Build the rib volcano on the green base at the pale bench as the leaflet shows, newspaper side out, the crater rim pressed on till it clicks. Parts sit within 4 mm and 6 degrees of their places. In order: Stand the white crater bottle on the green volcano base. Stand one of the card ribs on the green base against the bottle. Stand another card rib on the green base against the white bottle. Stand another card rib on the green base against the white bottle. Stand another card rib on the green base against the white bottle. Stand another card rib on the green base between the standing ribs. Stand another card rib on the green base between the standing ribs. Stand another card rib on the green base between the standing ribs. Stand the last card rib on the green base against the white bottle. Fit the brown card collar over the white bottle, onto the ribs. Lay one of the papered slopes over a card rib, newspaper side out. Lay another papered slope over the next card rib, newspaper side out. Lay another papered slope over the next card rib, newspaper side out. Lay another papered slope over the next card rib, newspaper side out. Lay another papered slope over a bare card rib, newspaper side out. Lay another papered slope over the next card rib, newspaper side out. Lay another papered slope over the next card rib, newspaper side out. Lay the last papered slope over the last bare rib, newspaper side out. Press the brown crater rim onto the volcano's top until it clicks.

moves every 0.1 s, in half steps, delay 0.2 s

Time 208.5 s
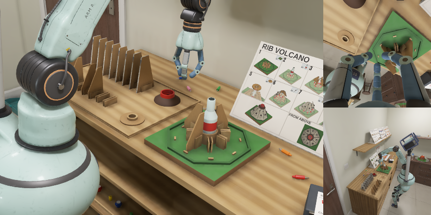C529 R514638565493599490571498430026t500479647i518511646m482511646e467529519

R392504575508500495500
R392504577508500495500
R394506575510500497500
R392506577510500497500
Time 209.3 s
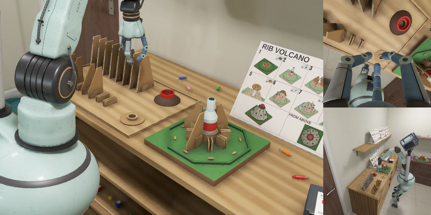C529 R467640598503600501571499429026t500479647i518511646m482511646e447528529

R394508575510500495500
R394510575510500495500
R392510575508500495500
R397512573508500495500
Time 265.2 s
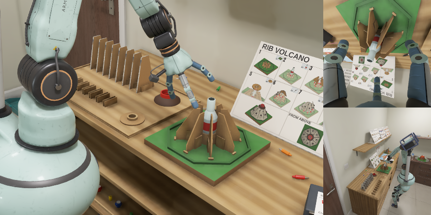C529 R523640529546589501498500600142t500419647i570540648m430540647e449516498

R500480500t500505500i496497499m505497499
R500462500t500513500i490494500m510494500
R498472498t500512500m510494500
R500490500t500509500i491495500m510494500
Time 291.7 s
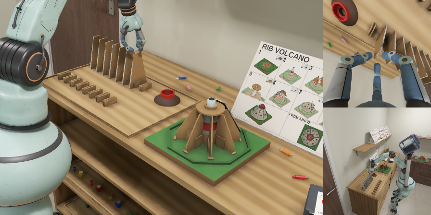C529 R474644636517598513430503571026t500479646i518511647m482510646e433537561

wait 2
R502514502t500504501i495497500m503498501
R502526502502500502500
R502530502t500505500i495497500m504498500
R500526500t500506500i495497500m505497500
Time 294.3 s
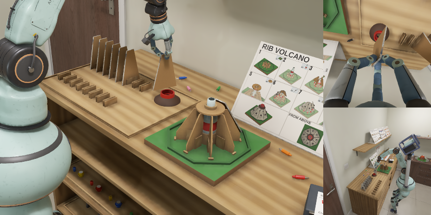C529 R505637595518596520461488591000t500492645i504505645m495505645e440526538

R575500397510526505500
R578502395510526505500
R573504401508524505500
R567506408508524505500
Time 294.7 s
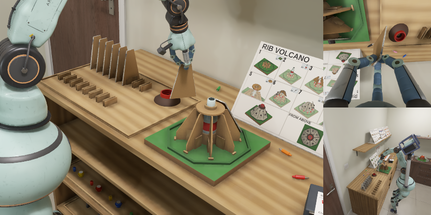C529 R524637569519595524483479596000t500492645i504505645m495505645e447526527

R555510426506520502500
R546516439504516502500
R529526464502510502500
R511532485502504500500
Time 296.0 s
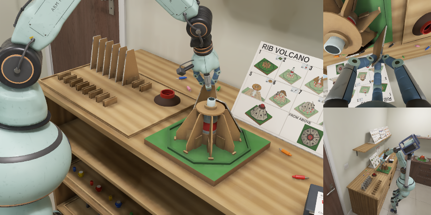C529 R538645550521594528500472596000t500492645i504505645m495505645e458532521

R500516500
R502512500
hold
R500502498
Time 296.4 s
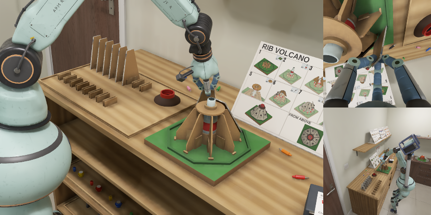C529 R538649550521594528500471596000t500492645i504505645m495505645e460533521

R500502500
hold
Rt500527481i469480469m530481471
Rt500510495i488492492m512492492
R500502502t500499500i501500500m499500500
R500502504t500497500i502501500m498501500
Rt500496500i504502500m496502500
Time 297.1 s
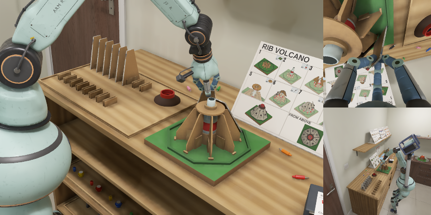C529 R538649549521594528500471596000t500491646i505505646m494505645e460533521

R502500498494500500500t500489500i511505500m491504501
R501494492488500499500t500487500i511504500m491504501
R501494488480500501500t500493500m492503501
R501498488472500500500
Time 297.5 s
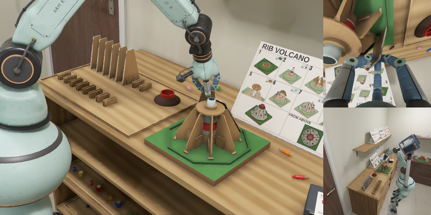C529 R539649549521594525499474597016t500482646i512509646m488508646e460533522

R501500490470500500500t500502501
R501500492472500500500
R501500492474500500500t500501500
R501498492480500501500
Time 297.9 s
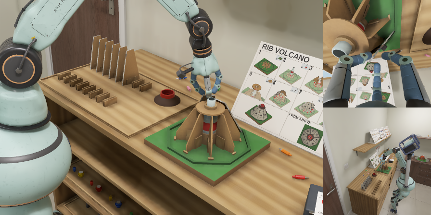C529 R538649546520598507499493600026t500478647i518511646m482510646e459534526

R500480494488500499500i501500501
R498462502
R482456521500496500500
R469460542500492500500
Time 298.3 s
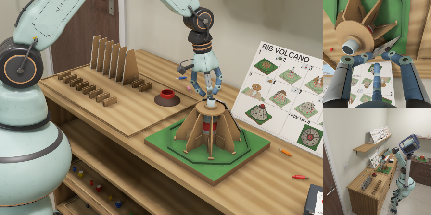C529 R539646545520598495499506600026t500479646i518511647m482511646e458533527

R451472565500488502500
R438482582500484502500
R431488591502480502500
R425492599502478502500
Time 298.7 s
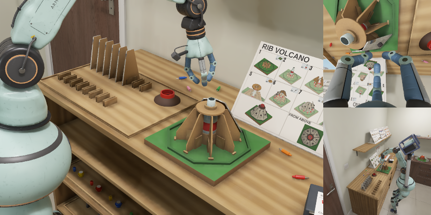C529 R530638556520598496492506599027t500479646i519511647m482511646e450529530

R425494599502480502500
R425496601502480502500
R425498599502480502500
R425498601502478502500
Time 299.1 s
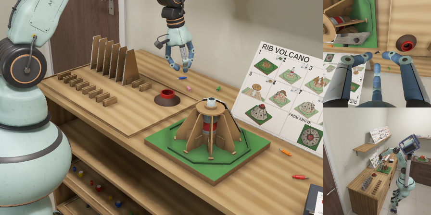C529 R514636577520598500476505597027t500479646i519511647m482511646e442527536

R425498601502478502500
R425500599502480502500
R425500599502480502500
R427500599504478500500
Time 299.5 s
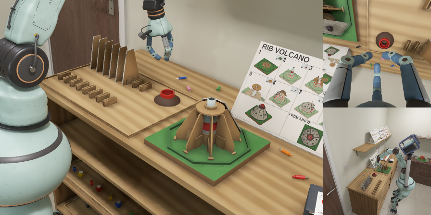C529 R500636597519598503463505593027t500479646i519511647m482511646e438527541

R425502601504478500500
R425504599502480500500
R425504599502480500500
R427506599502478500500
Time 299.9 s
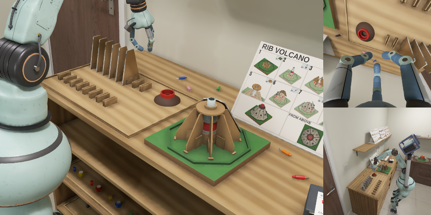C529 R481636622518598507447504585027t500479646i519511647m482511646e433531553

R432508589502480500500
R436510582504482500500
R447514568504486500500
R460520555502488500500
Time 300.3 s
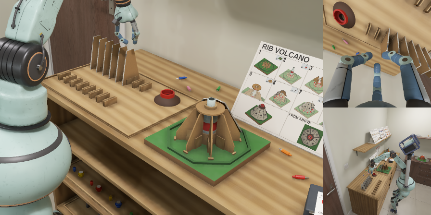C529 R465638643517598510435504576027t500479646i519511647m482511646e428538564

R478528533
R493532512
R500520500
hold
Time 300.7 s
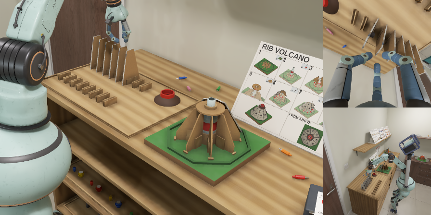C529 R458643653517598512430503571027t500479646i519511647m482511646e427544570

hold
hold
hold
R502514500t500505500i495497499m504498500
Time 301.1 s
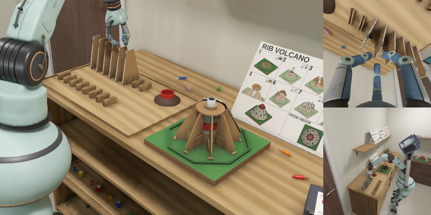C529 R458644653517598513430503571027t500479646i519511647m482511646e427544570

R502528502
R500532502t500505500i495497500m504498500
R500526500502500500500t500505500i496498500m504497500
R500520498t500505500i496498500m504497500
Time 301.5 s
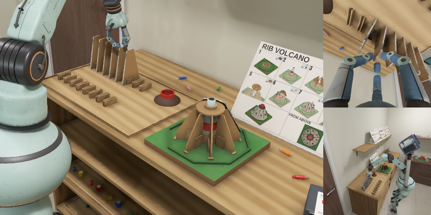C529 R458649653516598513430503571017t500484646i514508646m485509647e428546572

R500514500t500505500i496497500m504497500
Rt500505500i496497500m505498500
Rt500499500i496497500m505498500
Rt500499500i495497500m500500499
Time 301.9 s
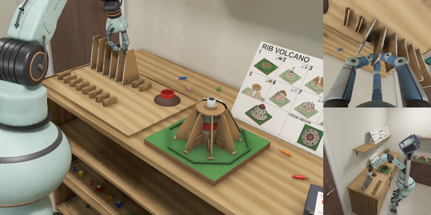C529 R458652653516598513430502571008t500489647i510506647m489506647e428547572

R500498500i494496499
R500486500t500508496i491495494m508494495
R500472500t500522487i475485479m526484481
R496456496t500534475i465479461m538478463
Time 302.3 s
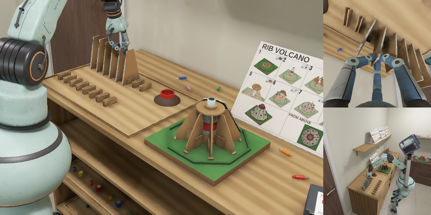C529 R458651653516598513430502571003t500488647i506504647m491505646e428546572

R489444489t500536472i463477455m539478457
R468448468t500535472
R446460446t500534473
R429470429
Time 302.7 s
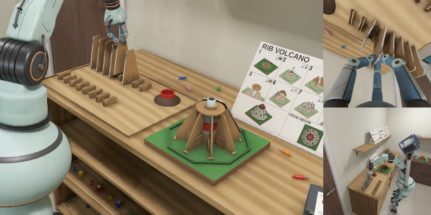C529 R455641650516598514429502571000t500491645i504504645m495504644e425539566

R426478417
R453486398500500502500
R490490387502500504500
R526494388504500506500
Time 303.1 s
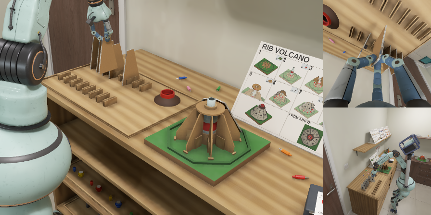C529 R441635631517598515429501571000t500491645i505504645m495504644e419526551

R556496394503500508500
R573498399503500508500
R581500403504500506500
R587502410504500504500
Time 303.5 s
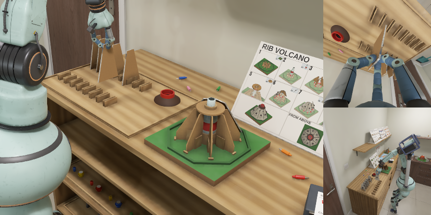C529 R451634607511598519430495571000t500491645i505504645m495504644e420518533

R590500414504500504500
R592502416504500506500
R594502418504500506500
R596502419504500504500
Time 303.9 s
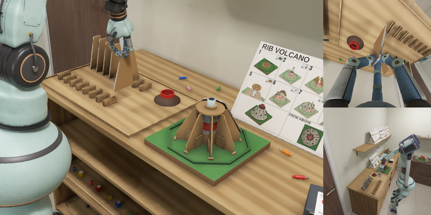C529 R470634588507597523430488570000t500491645i505504645m495504644e422516524

R598504419504500504500
R596504421504500504500
R596506421504500504500
R598506421504500506500
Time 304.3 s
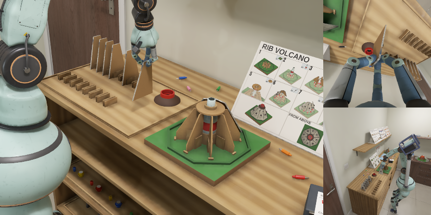C529 R491635570502596528431482570000t500491645i505504645m495504644e431518522

R596508423504500506500
R587510428504500504500
R579512433504502504500
R566516443504502502500
